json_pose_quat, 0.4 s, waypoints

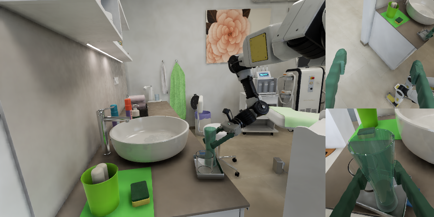R 338 -497 867, 90 23 -37, 24 -97 -1, 44. L 323 458 1273, 51 -64 -58, -74 -67 9, 124. Camera 627 198 1220, -9 -97 -22, -99 11 -7
{"right": {"position": [0.338, -0.497, 0.867], "rotation": [0.071, -0.822, -0.100, -0.556], "gripper": 0.044}, "left": {"position": [0.323, 0.458, 1.273], "rotation": [0.222, 0.821, -0.342, 0.400], "gripper": 0.124}}

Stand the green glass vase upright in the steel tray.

{"right": {"position": [0.338, -0.497, 0.866], "rotation": [0.072, -0.821, -0.099, -0.558], "gripper": 0.074}}
